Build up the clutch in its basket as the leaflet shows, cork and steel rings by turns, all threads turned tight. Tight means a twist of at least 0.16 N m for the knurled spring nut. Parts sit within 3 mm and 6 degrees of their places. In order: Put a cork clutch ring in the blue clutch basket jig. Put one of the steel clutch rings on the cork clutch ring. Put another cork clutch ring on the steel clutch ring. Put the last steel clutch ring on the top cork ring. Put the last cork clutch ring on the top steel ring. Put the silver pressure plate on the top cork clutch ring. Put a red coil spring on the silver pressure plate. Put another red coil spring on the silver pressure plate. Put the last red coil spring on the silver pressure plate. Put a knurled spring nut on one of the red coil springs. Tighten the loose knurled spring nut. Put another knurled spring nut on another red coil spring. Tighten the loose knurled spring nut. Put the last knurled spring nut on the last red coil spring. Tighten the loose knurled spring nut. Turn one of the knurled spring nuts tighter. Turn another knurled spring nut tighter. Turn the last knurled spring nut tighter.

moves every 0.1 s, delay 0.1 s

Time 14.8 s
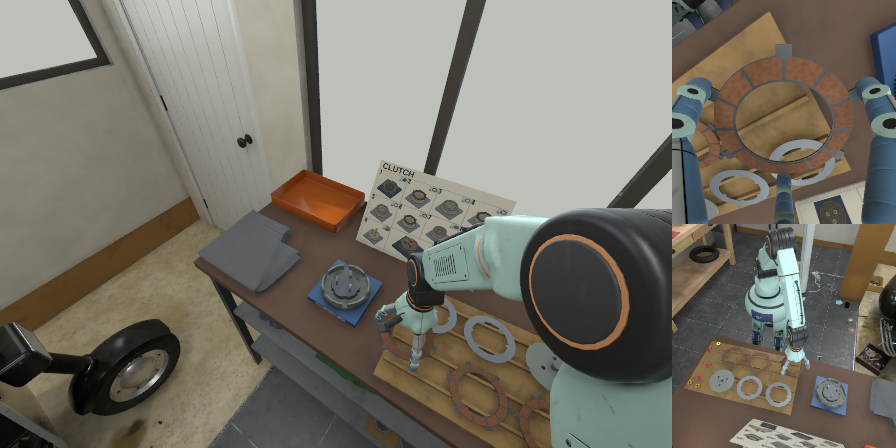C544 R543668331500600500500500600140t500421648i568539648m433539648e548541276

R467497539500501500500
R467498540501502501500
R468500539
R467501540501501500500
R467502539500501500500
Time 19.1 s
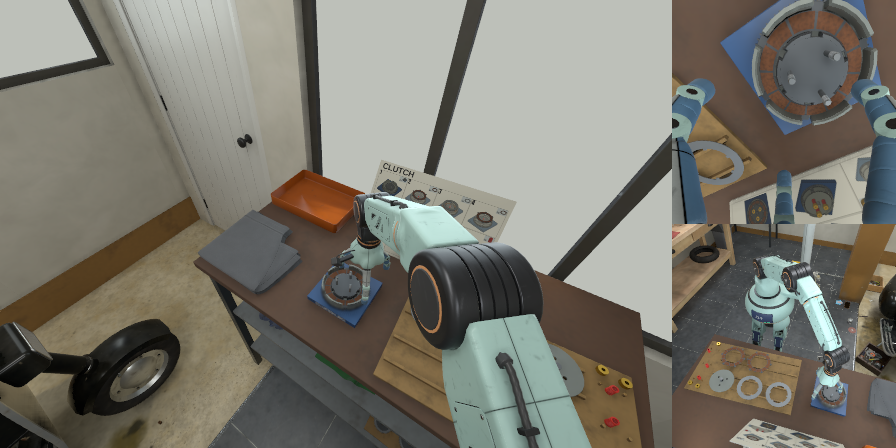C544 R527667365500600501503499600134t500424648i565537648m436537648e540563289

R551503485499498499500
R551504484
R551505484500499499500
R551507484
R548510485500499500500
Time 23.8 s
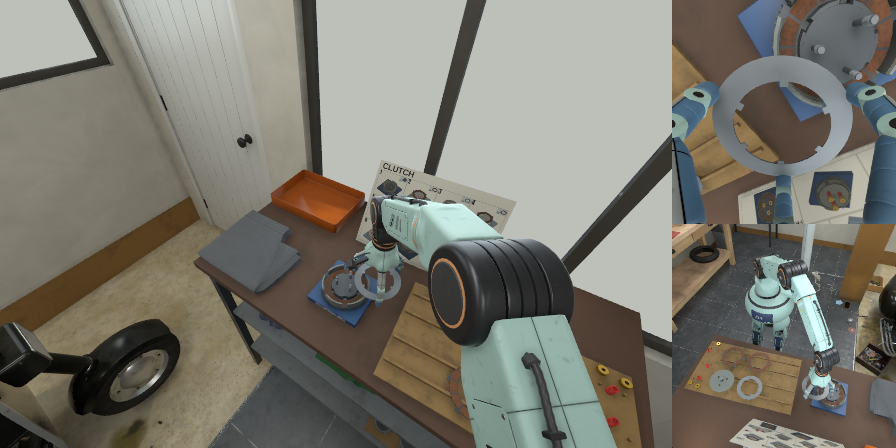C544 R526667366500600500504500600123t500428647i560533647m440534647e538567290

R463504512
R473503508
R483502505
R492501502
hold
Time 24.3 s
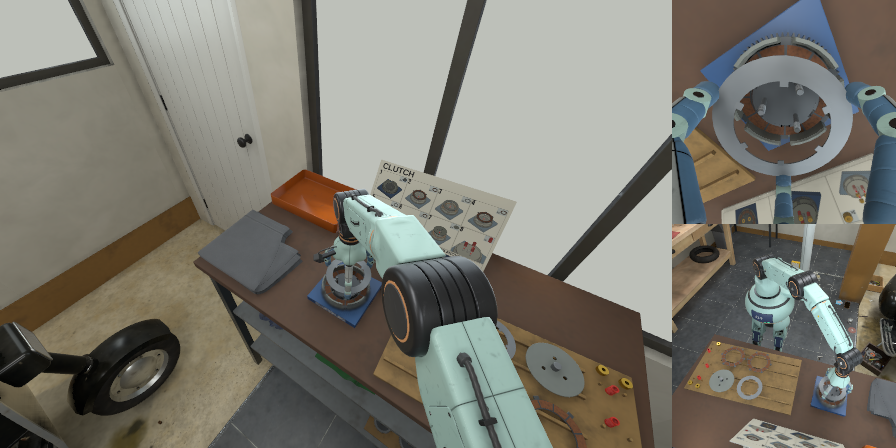C544 R510668371500600499505500600123t500428647i560533647m440534647e531576292

R500500501i488491502m512490502
hold
R500500500
R500501500
R500509500
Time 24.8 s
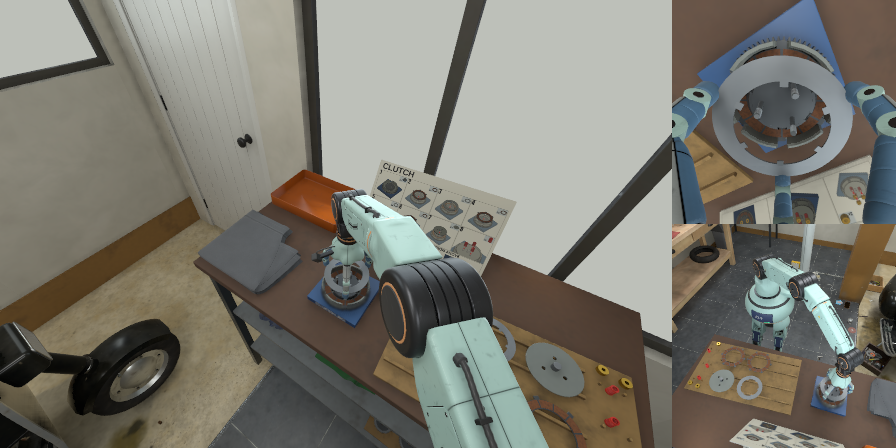C544 R510668371500600500505500600123t500428647i560532648m440533647e530576292

R500518500500499500500
R500521500
R500519500500499500500
R501516499
R500512500
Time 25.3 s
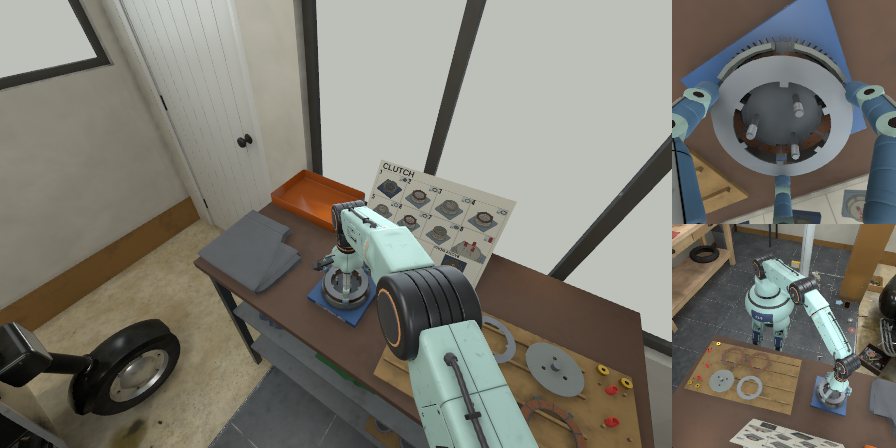C544 R510678371500600500503500600123t500428647i560532648m440533647e530582294

R500510500
R500510500t500511502i489493502
R501507500
hold
hold
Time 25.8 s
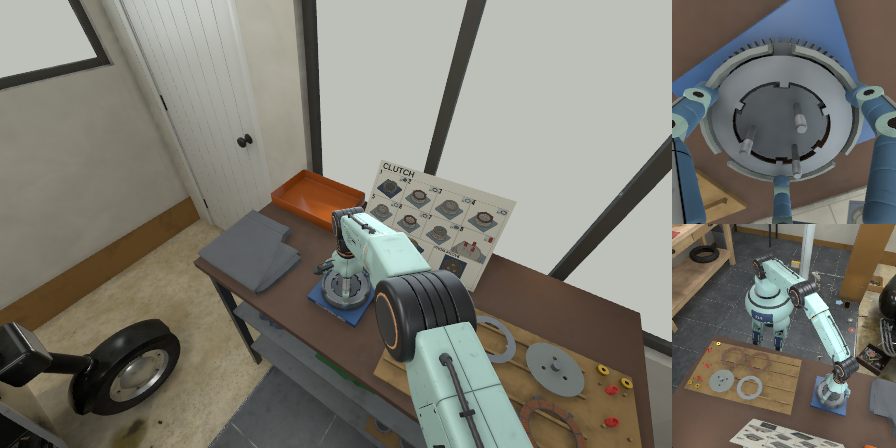C544 R510682371500600500504500600124t500427647i560533648m439532647e530585294

Rt500508502i493494502m510495502
Rt500503501i497498501m503498501
Rt500499500i501501500m499500500
Rt500497500i503502500m497501500
Rt500495500i504503500m496502500
Rt500493499i508506499m493506500
Ri509507498m493507499
Rt500496499i507506498m496506499
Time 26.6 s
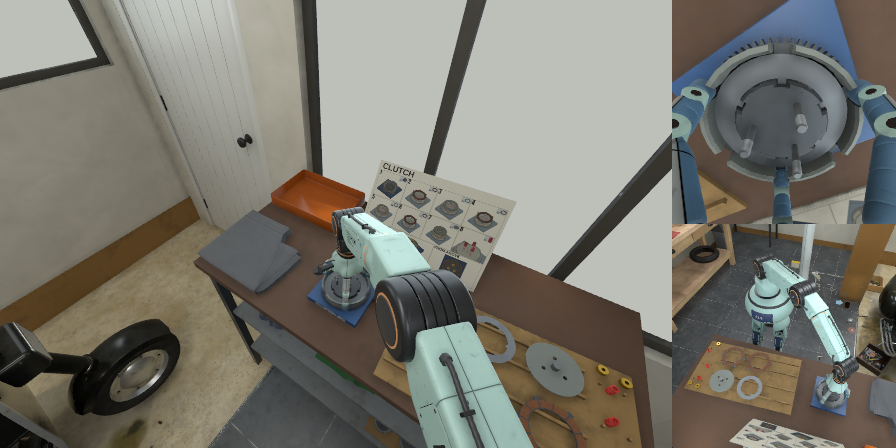C544 R510682371500600500504500600139t500421647i566537648m432537647e530585294

R500500500i501501499m500502500
Rm501500500
Rt500502500
Rt500503500
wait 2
Rt500501501
R500499500t500498501i502502500m498502500
R500493500t500497501
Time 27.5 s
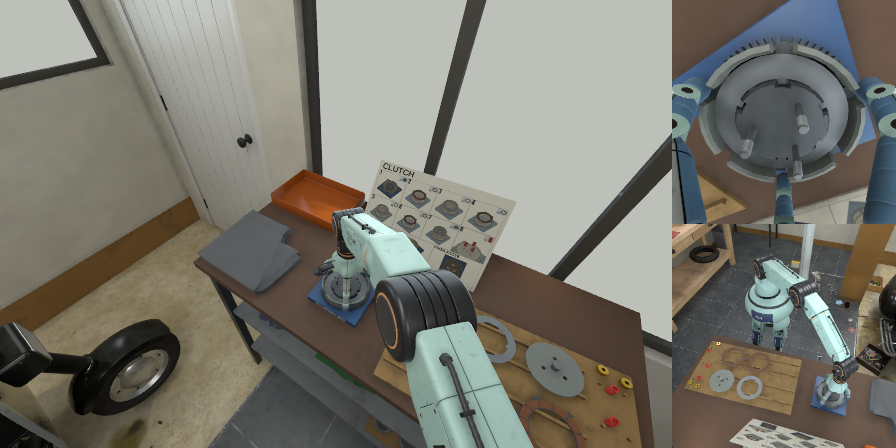C544 R510682371500600500503500600142t500420647i569540646m431540646e530584294

R500484500
R500473500
R503465497
R517469485500499500500
R531481471
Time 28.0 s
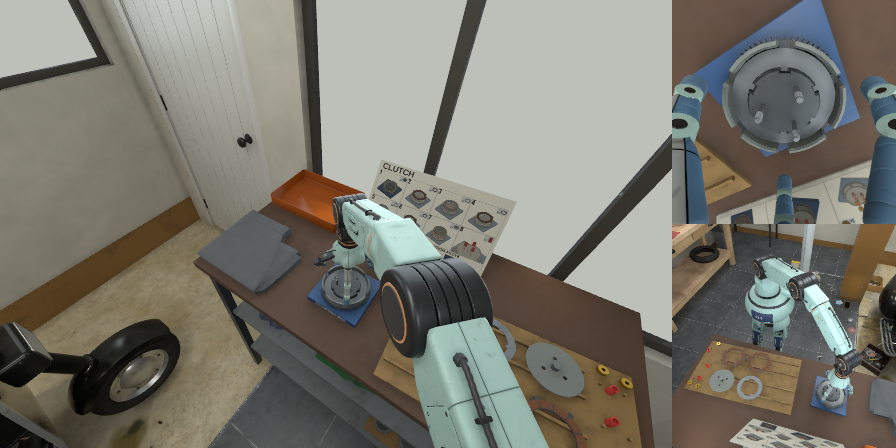C544 R513668368500600500502500600142t500417647i571541646m429541647e533571291

R540492462
R545499458
R547502456499499500500
R546502457
R546503457
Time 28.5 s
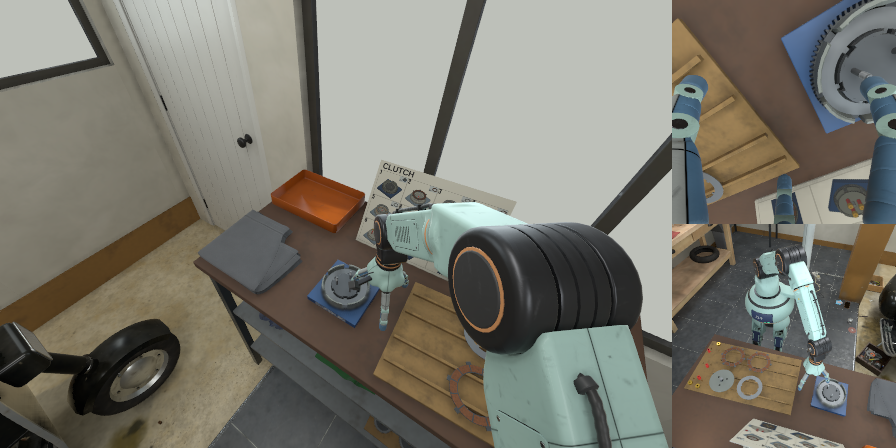C544 R537667346499600500501500600142t500417647i571541646m429541647e546547281

R546503456499499499500
R546503456
R546502457
R546502458
R545503458499499499500
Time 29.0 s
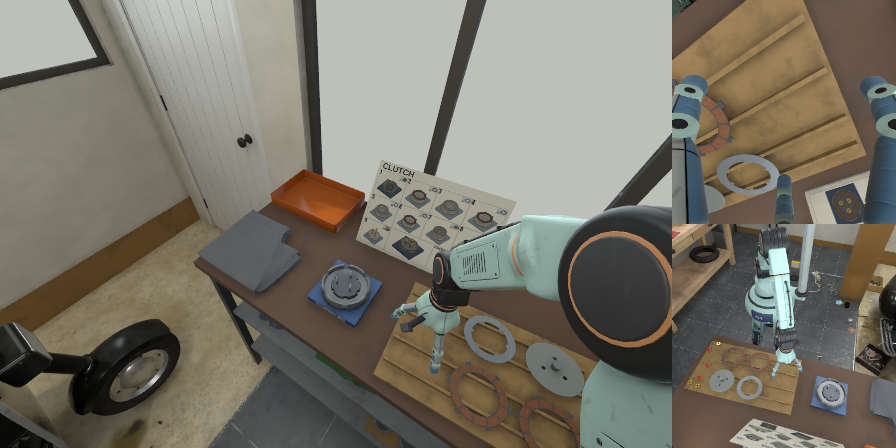C544 R563668322500600500500500600142t500417647i571541646m429541647e560536270

R545507458
R542510461
R536515466
R528519474
R519518483
